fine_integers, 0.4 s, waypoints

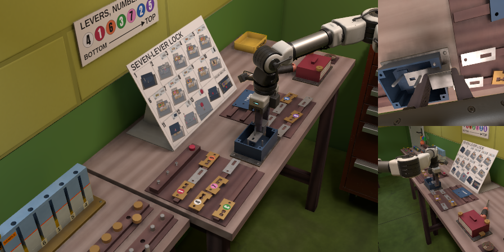R 676 51 45, 1 1 -100, 11 -99 -1, 37. Base. Camera 107 1068 882, 52 -61 -59, -78 -63 -4
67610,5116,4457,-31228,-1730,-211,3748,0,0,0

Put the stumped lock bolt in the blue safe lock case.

67691,5128,2542,-31217,-1736,-180,2753,18,22,-1
